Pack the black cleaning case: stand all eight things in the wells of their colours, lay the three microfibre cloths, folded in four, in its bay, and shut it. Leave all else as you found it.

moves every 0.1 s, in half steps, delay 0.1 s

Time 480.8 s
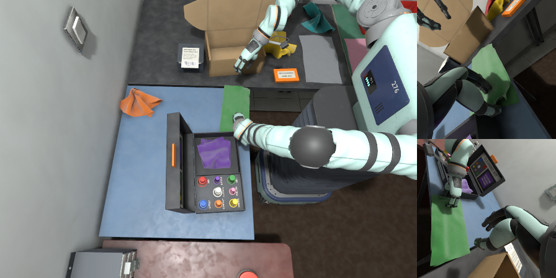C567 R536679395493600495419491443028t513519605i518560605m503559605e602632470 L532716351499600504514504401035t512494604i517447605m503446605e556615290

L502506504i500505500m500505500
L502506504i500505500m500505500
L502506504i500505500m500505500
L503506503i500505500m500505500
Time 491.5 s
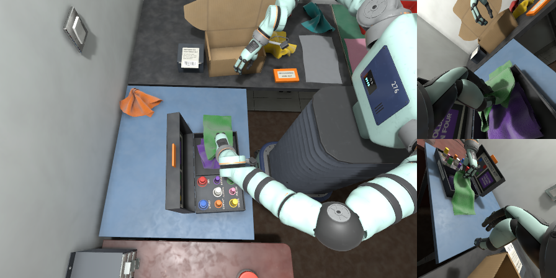C567 R536679395493600495419491443028t513519605i518560605m503559605e602631470 L512697322495599517526517405000t513476604i517464603m504465604e564621250

L503504489
L503502494
hold
hold
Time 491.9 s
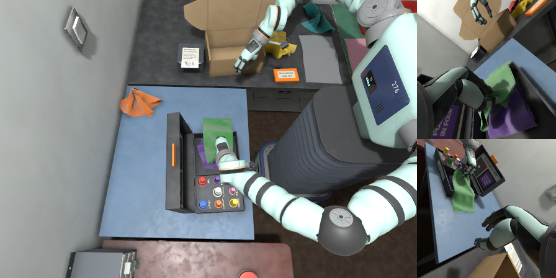C567 R536679395493600495419491443028t513519605i518560605m503559605e602631470 L512698319495599517526517405000t513476604i517464603m504465604e565621248

hold
L501500499
hold
L501500496
L501500490
L503500486
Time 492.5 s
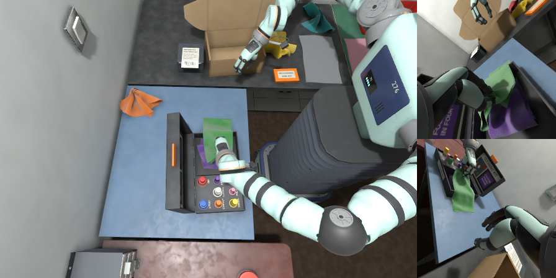C567 R536679395493600495419491443028t513519605i518560605m503559605e602631470 L512697319495599516526517405000t513476604i517464603m504465604e565621248

L502500480
L502500474
L501500470
L499498472
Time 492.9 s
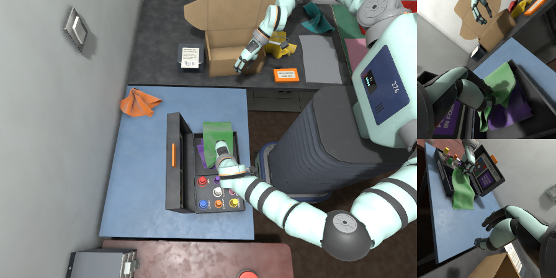C567 R536679395493600495419491443028t513519605i518560605m503559605e602631470 L512697314495599516526517405000t513476604i517464603m504465604e566621245

L501498473
L502498474
L502498474497500500500
L502496477496500499500
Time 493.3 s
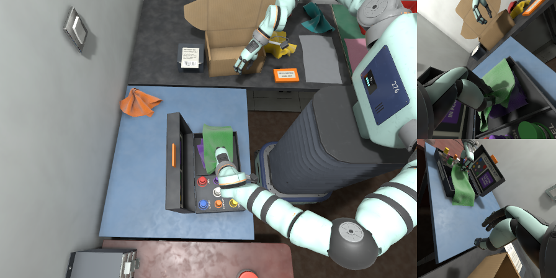C567 R536679395493600495419491443028t513519605i518560605m503559605e602631470 L512697309495599517526517405000t513476604i517464603m504465604e568621242

L502494480496500499500
L501492482496500499500
L501492482494500497500
L504494482493500499500
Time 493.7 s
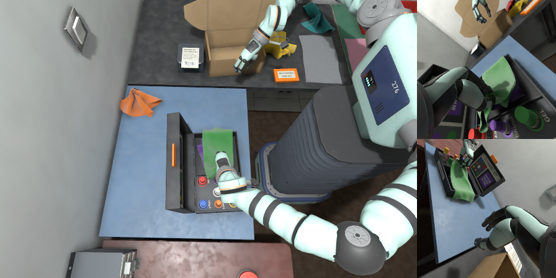C567 R536679395493600495419491443028t513519605i518560605m503559605e602631470 L512695304496599513526514404000t513476604i517464603m504465604e569618240

L502494483
L503494486496500499500
L503498489
L503498491
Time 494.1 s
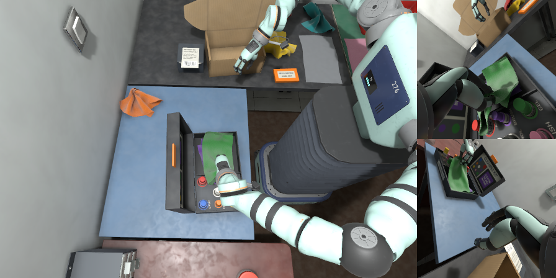C567 R536679395493600495419491443028t513519605i518560605m503559605e602631470 L512694300497599510526510404000t513476604i517464603m504465604e570615240

hold
L501500499
hold
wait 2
L503500497
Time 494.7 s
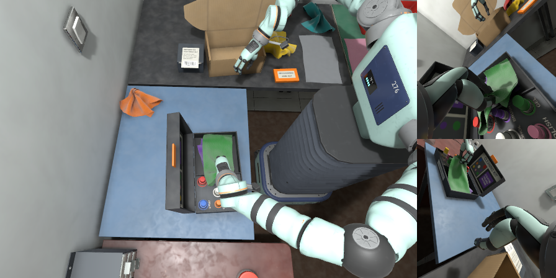C567 R536679395493600495419491443028t513519605i518560605m503559605e602631470 L512693299498600509526509404000t513476604i517464603m504465604e570615240

L501498496497500500500
L501492496
L501488493
L501488490499500499500
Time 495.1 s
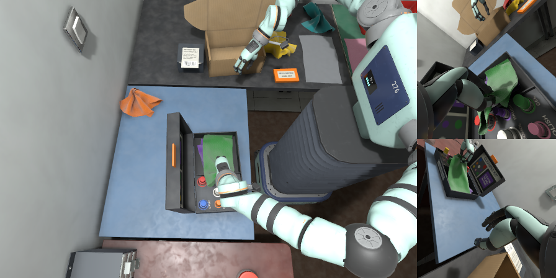C567 R536679395493600495419491443028t513519605i518560605m503559605e602631470 L512692298498600508526508404000t513476604i517464603m504465604e570614240

L500486489
L500484489497500500500
L501484487
L501486490
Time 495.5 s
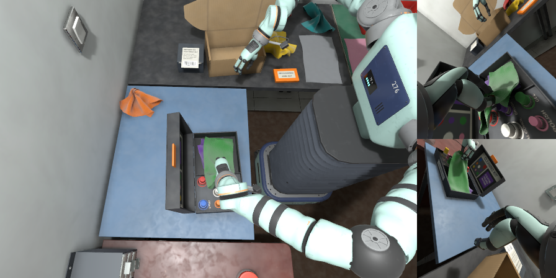C567 R536679395493600495419491443028t513519605i518560605m503559605e602631470 L512688296498600506526506404000t513476604i517464603m504465604e571611239

L501488493499502499500
L500492494
L501496496
hold
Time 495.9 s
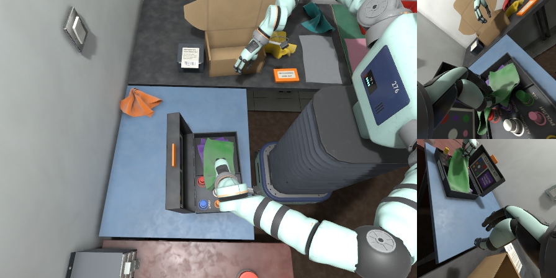C567 R536679395493600495419491443028t513519605i518560605m503559605e602631470 L511686294499600505526505404000t513476604i517464603m504465604e572609238

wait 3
L501502501
L502504504499500501500
L503506511
L503508517
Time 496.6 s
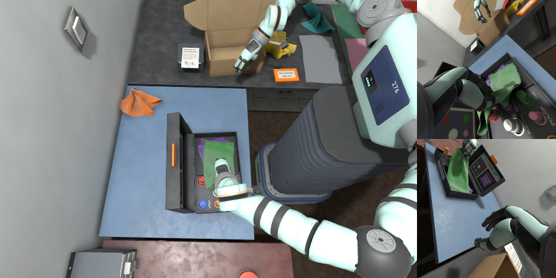C567 R536679395493600495419491443028t513519605i518560605m503559605e602631470 L511686294499600505526505404000t513476604i517464603m504465604e572609239

L503510520499500499500
L502512521497500500500
L502514524497500500500
L503514525
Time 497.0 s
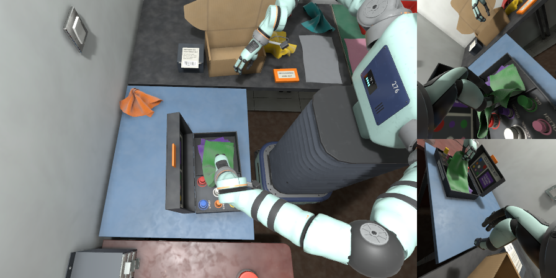C567 R536679395493600495419491443028t513519605i518560605m503559605e602631470 L511688299499600504526504403000t513476604i517464603m504465604e570610241

L502512524497502500500
L502512524
L503512525497500500500
L502514524
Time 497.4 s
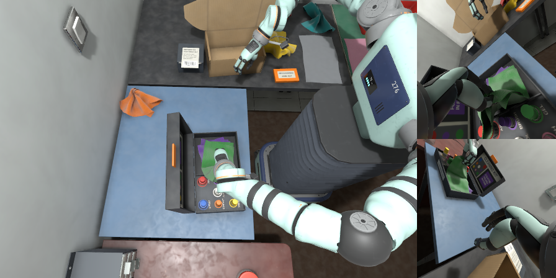C567 R536679395493600495419491443028t513519605i518560605m503559605e602631470 L511691304499600502525502403000t513476604i517464603m504465604e567610246

L502512521
L502510516499502499500
L502506510
L503504506
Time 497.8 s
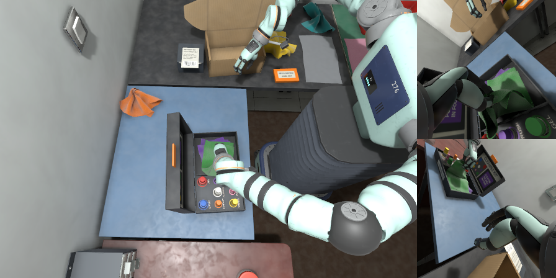C567 R536679395493600495419491443028t513519605i518560605m503559605e602631470 L511693309500600500524500403000t513476604i517464603m504465604e564611250

hold
hold
hold
hold
L501502501497500500500
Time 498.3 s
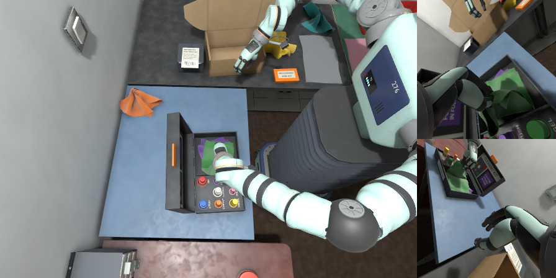C567 R536679395493600495419491443028t513519605i518560605m503559605e602631470 L511694310500600500524500403000t513476604i517464603m504465604e564611250

L503504506494500500500
L504506510493502499500
L506508511489504497500
L506508514483504498500
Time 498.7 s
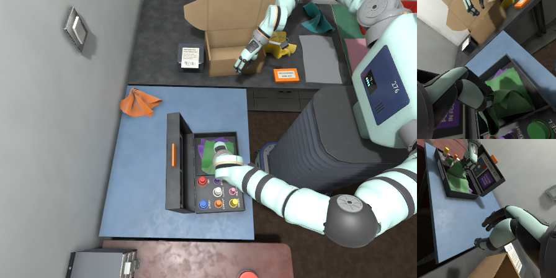C567 R536679395493600495419491443028t513519605i518560605m503559605e602631470 L512694311501600497523496403000t513476604i517464603m504465604e563610253

L506510517480504498500
L506512520480504498500
L508512521482504496500
L507510518482504496500
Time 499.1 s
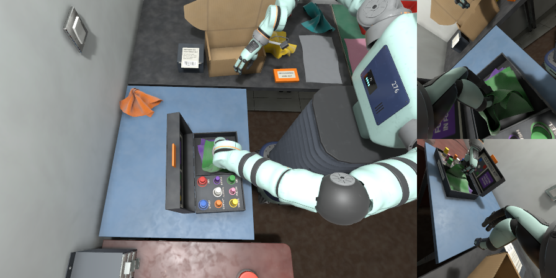C567 R536679395493600495419491443028t513519605i518560605m503559605e602631470 L513697314503598483520483404000t513476604i517464603m504465604e560607263

L507512515482504496500
L506514514486504497500
L506514511487504499500
L506514508489504500500
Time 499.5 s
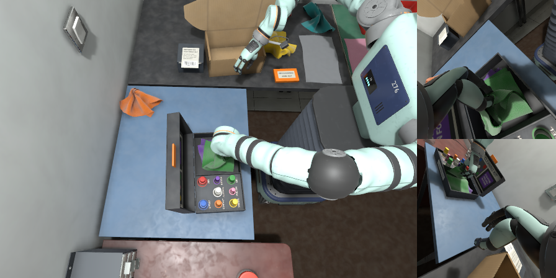C567 R536679395493600495419491443028t513519605i518560605m503559605e602631470 L514699318505595470516470406000t513476604i517464603m504465604e558606273

L506514508490504499500
L506516508490504499500
L506516508492504500500
L506516508492504500500
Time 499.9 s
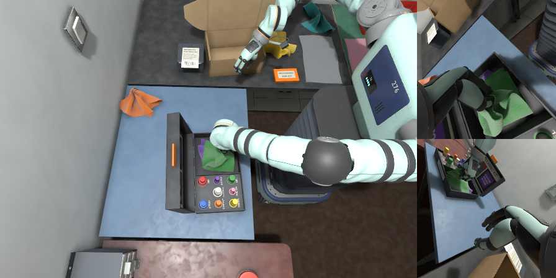C567 R536679395493600495419491443028t513519605i518560605m503559605e602631470 L514702320505592462513462409000t513476604i517464603m504465604e557607280

L506514508490502499500
L504514507490502499500
L504512507493502499500
L504508504494502500500
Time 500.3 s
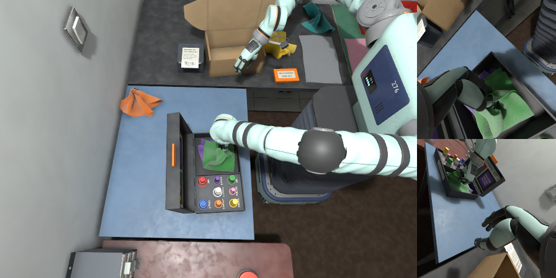C567 R536679395493600495419491443028t513519605i518560605m503559605e602631470 L515705322505590456511456411000t513476604i517464603m504465604e556609286

L503504500
hold
hold
hold
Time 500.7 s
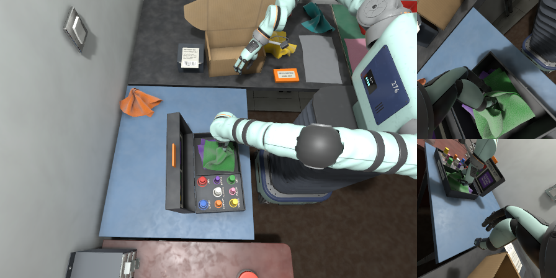C567 R536679395493600495419491443028t513519605i518560605m503559605e602631470 L515706323505588453510453412000t513476604i517464603m504465603e556610288

L501502499
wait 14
Lt502478492i498512493
L504500498503502500500t501485495i499503498m500497500
Lt500497499i501484503m500487501
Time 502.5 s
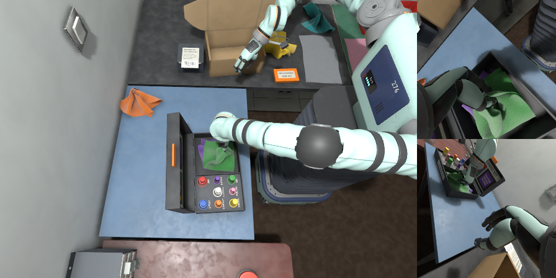C567 R536679395493600495419491443028t513519605i518560605m503559605e602631470 L515706323505588453510453412000t513476604i517464603m504465604e556610288

L503498500506502500500t500505501i500478503m500477503
L501496501507504501500t500508501i501479501m500480501
L501496501507504501500i500485499m500484500
L503498500507504501500i500493499m500493499
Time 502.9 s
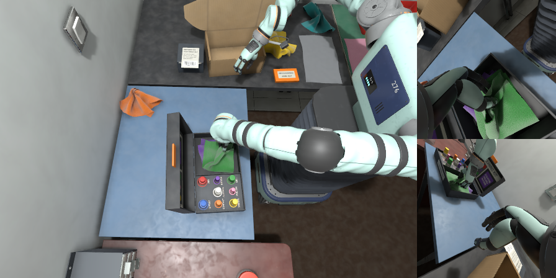C567 R536679395493600495419491443028t513519605i518560605m503559605e602631470 L515706323504590456508456410020t513478604i518446606m504446606e556610286

L503498500508504500500t500501500m500497500
L501498501508502500500
L503498500507502501500
L503498500506504500500i500501500
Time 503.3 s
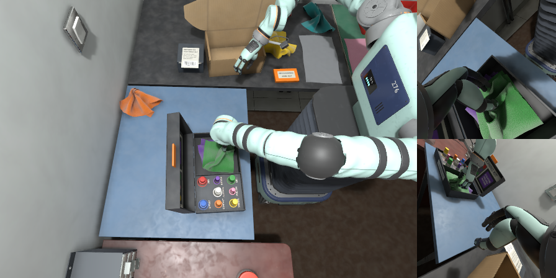C567 R536679395493600495419491443028t513519605i518560605m503559605e602631470 L515705324502593462506462408030t513482604i518439605m504439605e556610283

L503498500506504500500
L503498500
L503500500503500500500
hold
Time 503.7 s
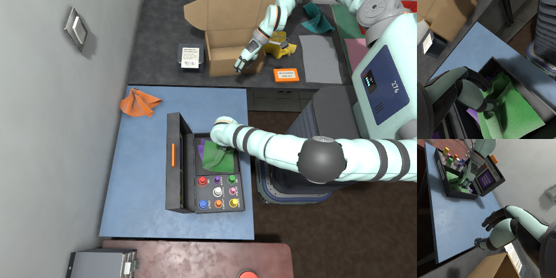C567 R536679395493600495419491443028t513519605i518560605m503559605e602631470 L515704324501594465504465406030t513482604i518440605m504439605e556610281

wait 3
L501502499
L499502499504500501500
L494502500508498500500
L492502500511498500500
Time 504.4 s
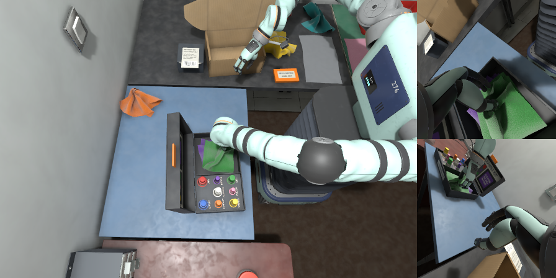C567 R536679395493600495419491443028t513519605i518560605m503559605e602631470 L515704325501594467504467406030t513482604i518440605m504439605e556611280

L489502500513498501500
L486502500516498501500
L486502500516496501500
L486502500514496503500
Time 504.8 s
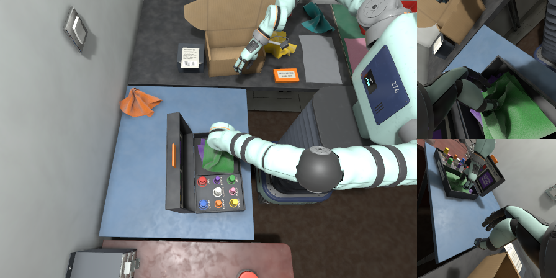C567 R536679395493600495419491443028t513519605i518560605m503559605e602631470 L512705326501597476505476403030t513482604i518440605m504439605e556615276

L487500502511498503500
L487500502510498501500
L487502505508498500500
L487502505507498501500
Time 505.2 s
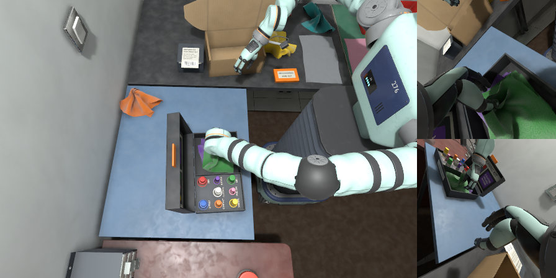C567 R536679395493600495419491443028t513519605i518560605m503559605e602631470 L509705326501599484508484402030t513482604i518440605m504439605e557619273

L487500505507498501500
L487500505507498501500
L487500505507498501500
L487500505507498501500
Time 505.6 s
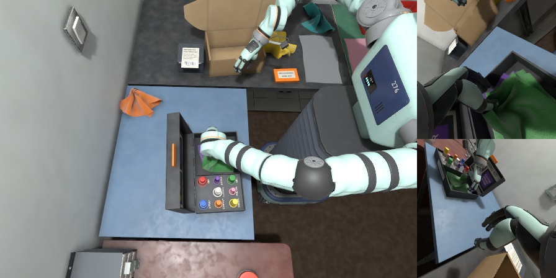C567 R536679395493600495419491443028t513519605i518560605m503559605e602631470 L505705328501599490509490401030t513482604i518440605m504439605e557623274

L486500503507498501500
L487496505507498501500
L494488503504496501500
L499480501504496501500
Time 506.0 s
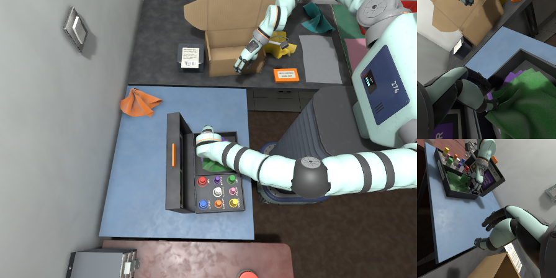C567 R536679395493600495419491443028t513519605i518560605m503559605e602631470 L501704330501600496511496401030t513482604i518440605m504439605e557626275

L500472500504496501500
L501468499504494501500
L503470500503494500500
L503476500503496500500
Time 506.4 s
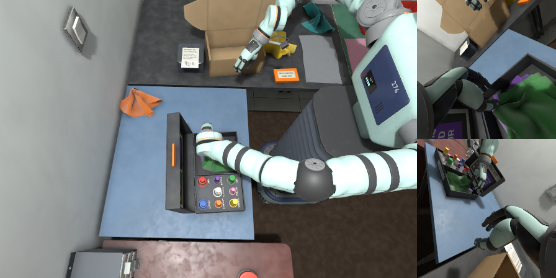C567 R536679395493600495419491443028t513519605i518560605m503559605e602631470 L501698330500600498515498401030t513482604i518440605m504439605e557622273

L501484499503496500500
L504490498
L504496498
hold
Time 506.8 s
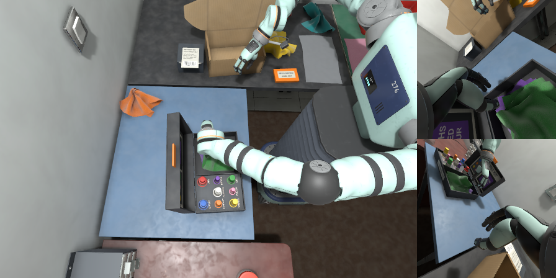C567 R536679395493600495419491443028t513519605i518560605m503559605e602631470 L501694330500600500518500402030t513482604i518440605m504439605e557619271

hold
hold
L501502496t500498500i500501500m500502500
L501502493t500495500i500504500m500505500
L501504490497502500500
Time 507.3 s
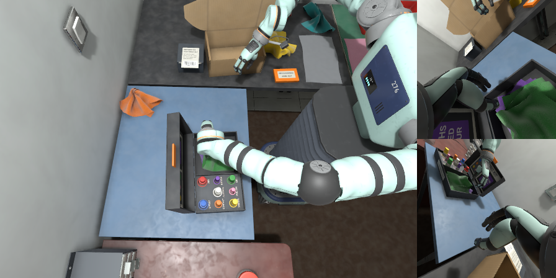C567 R536679395493600495419491443028t513519605i518560605m503559605e602631470 L501694330500600500517500402028t513481604i518440605m504440605e557619271

L503506486497504500500t499496500i500504500m500505500
L501508482497504500500t499496500i500504500m500505500
L500510480494504500500i500504500m500505500
L498510479494504500500t500496500i500504500m500505500
